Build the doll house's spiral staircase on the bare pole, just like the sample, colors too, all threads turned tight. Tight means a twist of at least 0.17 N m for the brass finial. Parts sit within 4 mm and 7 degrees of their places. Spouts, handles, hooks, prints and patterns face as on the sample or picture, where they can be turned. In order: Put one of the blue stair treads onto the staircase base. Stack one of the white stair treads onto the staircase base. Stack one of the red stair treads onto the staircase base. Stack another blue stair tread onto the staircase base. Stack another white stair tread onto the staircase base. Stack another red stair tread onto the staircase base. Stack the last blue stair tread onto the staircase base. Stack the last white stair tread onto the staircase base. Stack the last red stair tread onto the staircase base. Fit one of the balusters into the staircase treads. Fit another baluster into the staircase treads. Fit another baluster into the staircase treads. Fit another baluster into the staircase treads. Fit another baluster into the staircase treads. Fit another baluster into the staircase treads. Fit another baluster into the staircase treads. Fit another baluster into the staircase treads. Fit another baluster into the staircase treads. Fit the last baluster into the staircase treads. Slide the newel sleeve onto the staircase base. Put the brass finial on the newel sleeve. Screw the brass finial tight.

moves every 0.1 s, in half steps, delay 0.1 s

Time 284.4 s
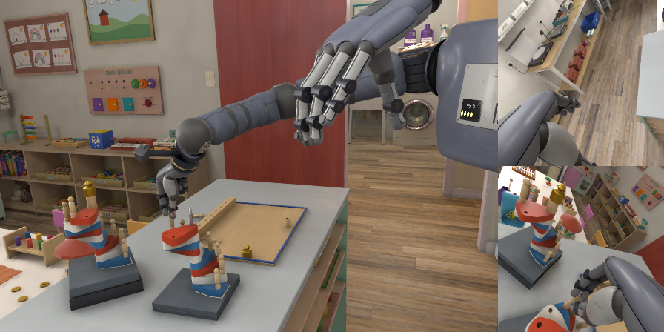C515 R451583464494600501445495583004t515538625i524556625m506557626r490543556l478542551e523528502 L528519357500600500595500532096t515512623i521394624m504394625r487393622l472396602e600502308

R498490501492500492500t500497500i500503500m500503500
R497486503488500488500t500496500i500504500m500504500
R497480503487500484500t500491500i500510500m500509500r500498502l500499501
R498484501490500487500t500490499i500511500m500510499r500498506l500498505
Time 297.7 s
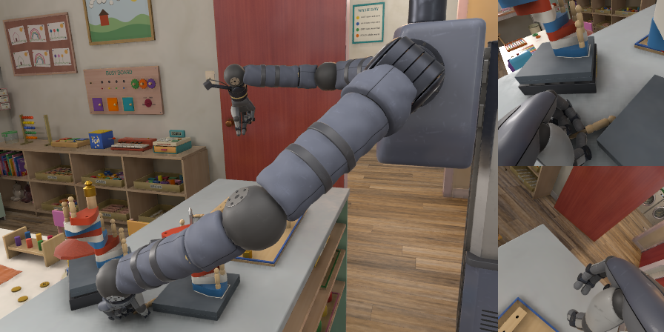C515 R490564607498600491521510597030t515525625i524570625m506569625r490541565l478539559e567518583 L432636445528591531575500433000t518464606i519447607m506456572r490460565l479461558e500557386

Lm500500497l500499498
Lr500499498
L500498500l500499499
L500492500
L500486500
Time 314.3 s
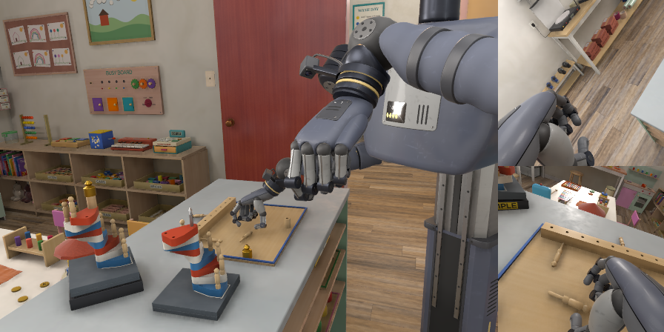C515 R494627532482593468412500548027t516518607i516577609m506544575r490541565l478539559e603569536 L521547374500600500575500566009t518470606i518436607m507456574r490460566l478461559e584517325

Rt501505499i501494499
Rt500501500i500499499
Rt499498500i500497499m500500498r500500499l501500499
Rt500499500i500498500m500500499r500500501l501500500
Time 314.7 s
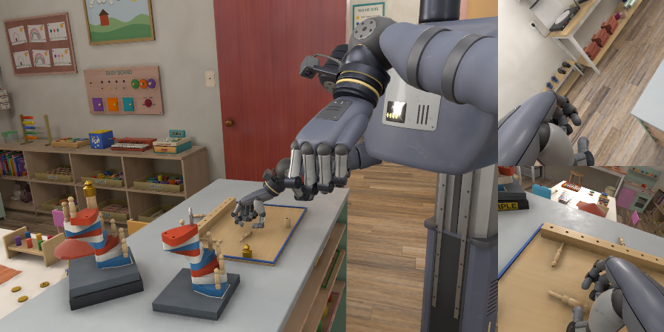C515 R494627532482593468412500548015t517525606i517568607m506544575r490541565l478539559e603569536 L521547374500600500575500566009t518470606i518436607m507456574r490460566l478461559e584517325

Rt500503500
Rt501504500m500500501
R500502500t500501500i500498500r500499500
R500512500t500502500i500499500
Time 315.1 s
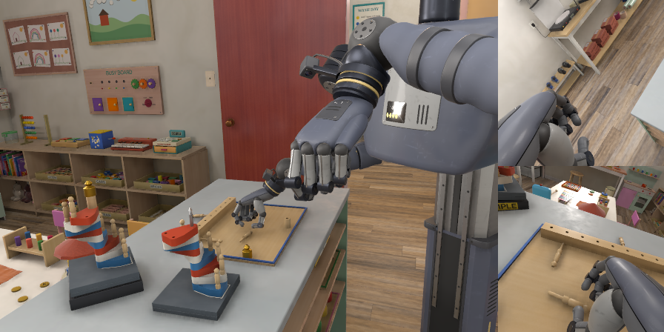C515 R494627532482593468412500548013t517527606i517566608m506543574r490540566l479539559e603569536 L521547374500600500575500566009t518470606i518436607m507456574r490460566l478461559e584517325

R500522500t500501499i500498499r500500499
R499526498t500501500i500501500r500501500
R500526500
R500524500i500501501
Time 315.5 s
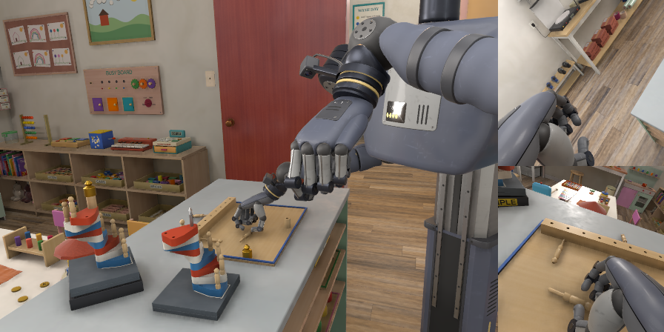C515 R494632532483593468412500548012t517528606i517566607m506543574r490540566l479539559e602571535 L521547374500600500575500566009t518470606i518436607m507456574r490460566l478461559e584517325

R500520500
R500512500
hold
Ri500499500
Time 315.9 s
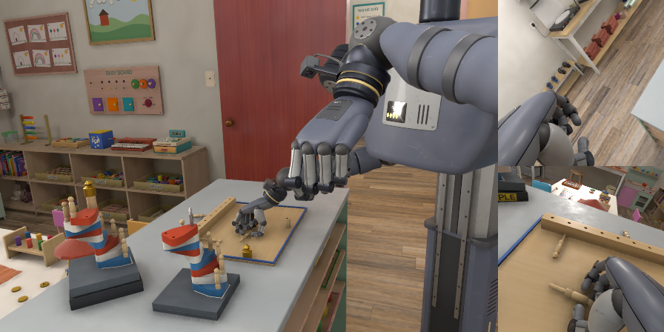C515 R494634532482593468412499548012t517528606i518566608m506544574r490541566l479539559e602571535 L521547374500600500575500566009t518470606i518436607m507456574r490460566l478461559e584517325

Rt500504501i500495500
hold
Ri500495500
Rt500504500i501495500
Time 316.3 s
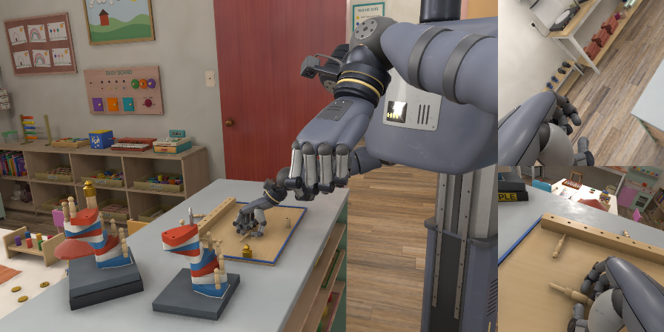C515 R494634532482593468412500548009t518529606i518563608m506543574r490541566l479539559e602571535 L522547374500600500575500566009t518470606i518436607m507456574r490460566l478461559e584517325

Ri501495500
Rt500504500i501495500
Rt500504500i501495500
Rt499505500i500495500
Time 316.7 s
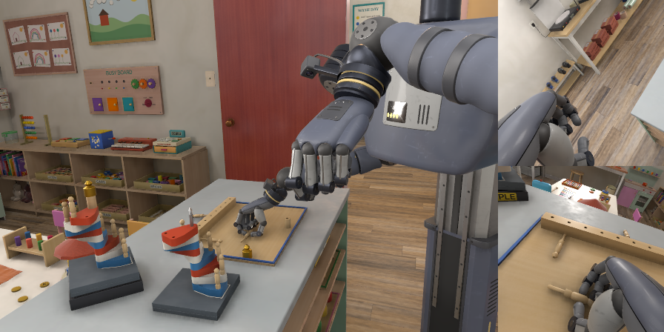C515 R494634532482593468412500548005t518531606i519558608m506543574r490541566l479539559e602571535 L521547374500600500575500566009t518470606i518436607m507456574r490460566l478461559e584517325

Ri500495500
Rt500501499i500499499
Rt500503498i500497497m500500498r500500498l500500499
Ri501496497m500500497r500500497l500500497
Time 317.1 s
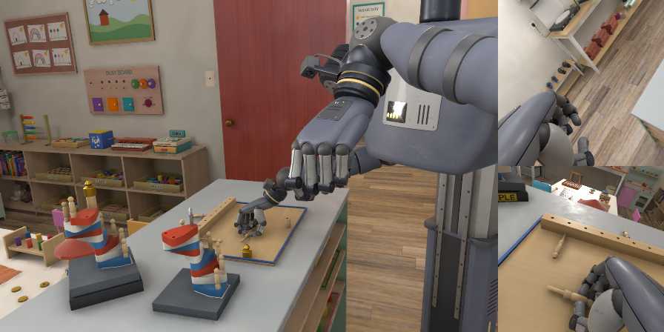C515 R493635532482593468412499548002t518533606i519555608m506544574r490541566l479539559e602571535 L521547374500600500575500566009t518470606i518436607m507456574r490460566l478461559e584517325

Rt500503499m500500497
Rm500500497r500500497l501500497
Rm500500497r500500497
Rm500500497l500501498
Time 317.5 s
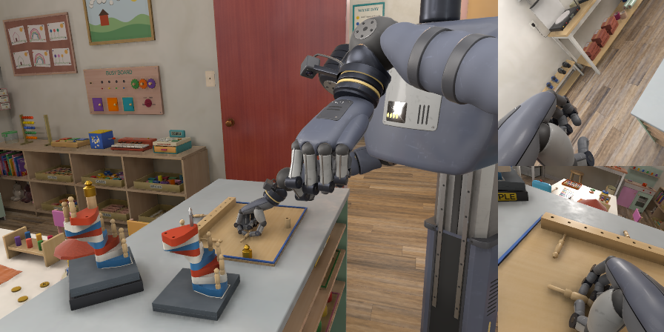C515 R494635532482593468412499548001t519534606i519555607m506544570r490540562l479539556e602571535 L521547374500600500575500566009t518470606i518436607m507456574r490460566l478461559e584517325

Rm500500497r500500497l500500498
hold
R500500500m500500497r500501498l500501498
R500492500
R500486500t499501499i500496499m500501498r499501499
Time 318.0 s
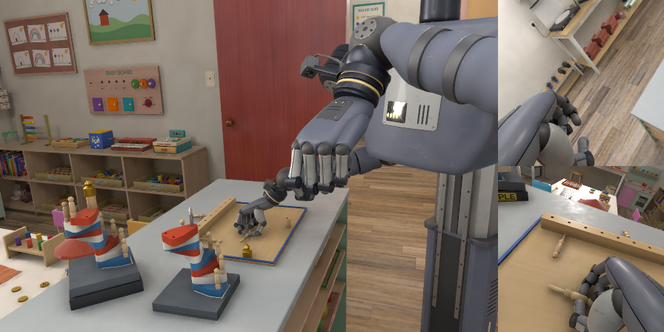C515 R494634532482593468412500548001t518534606i519556608m506544566r491541559l479540553e602571535 L521547374500600500575500566009t518470606i518436607m507456574r490460566l478461559e584517325

R500480500502500499500t499500499i500497499m500501500
R496476502504500498500m500500502r500500501l500500501e498496510
R493470503508500494500
R485452506516498491500m500500502l500500502
